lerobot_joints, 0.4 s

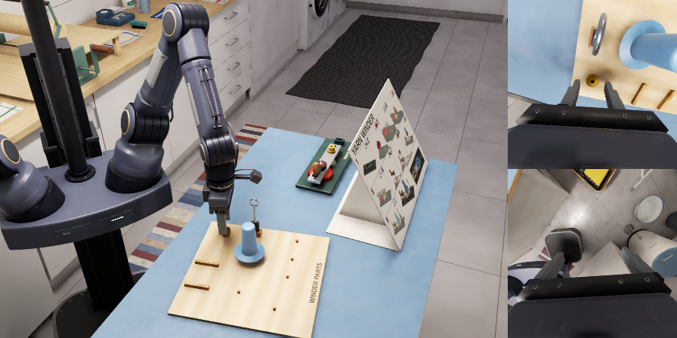R joints 14 3 -4 79 -19 91 -19, 375 -425 1168, 0 0 -100, 0 -100 0, 110. L joints 3 19 -11 117 -24 41 64, 378 301 908, 0 0 -100, 87 -50 0, 46. Torso joints 519. Base. Camera 1341 -19 1768, -76 32 -57, 41 91 -4
{"right_j1.pos": 14.2, "right_j2.pos": 3.3, "right_j3.pos": -3.6, "right_j4.pos": 79.1, "right_j5.pos": -18.8, "right_j6.pos": 91.3, "right_j7.pos": -19.3, "right_grip.pos": 100, "left_j1.pos": 3.3, "left_j2.pos": 19.5, "left_j3.pos": -11.4, "left_j4.pos": 117.5, "left_j5.pos": -24.0, "left_j6.pos": 41.0, "left_j7.pos": 63.9, "left_grip.pos": 42, "t1.pos": 519.2, "forward.pos": 0.0, "left.pos": 0.0, "turn_left.pos": 0.0}

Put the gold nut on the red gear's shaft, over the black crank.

{"right_j1.pos": 14.2, "right_j2.pos": 3.3, "right_j3.pos": -3.6, "right_j4.pos": 79.1, "right_j5.pos": -18.8, "right_j6.pos": 91.3, "right_j7.pos": -19.3, "right_grip.pos": 100, "left_j1.pos": 4.1, "left_j2.pos": 22.8, "left_j3.pos": -12.1, "left_j4.pos": 117.9, "left_j5.pos": -24.7, "left_j6.pos": 37.1, "left_j7.pos": 64.3, "left_grip.pos": 42, "t1.pos": 519.2, "forward.pos": 0.0, "left.pos": 0.0, "turn_left.pos": 0.0}
